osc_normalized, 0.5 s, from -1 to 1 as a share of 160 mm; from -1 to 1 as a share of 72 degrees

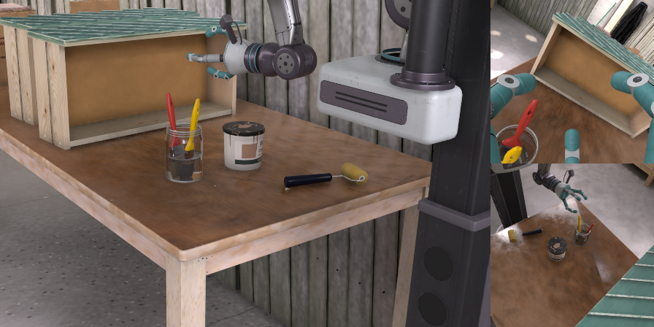R 519 119 284, 97 25 -6, 25 -97 1, 72, tips 0 -41 122, 38 22 123, -38 22 122. Camera -637 923 524, 74 -59 -32, -62 -79 3

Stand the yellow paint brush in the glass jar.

[-0.006, -0.003, 0.027, 0.000, 0.000, 0.000, -1.00, 0.000, -0.137, 0.004, 0.092, 0.054, -0.002, -0.095, 0.054, -0.002]
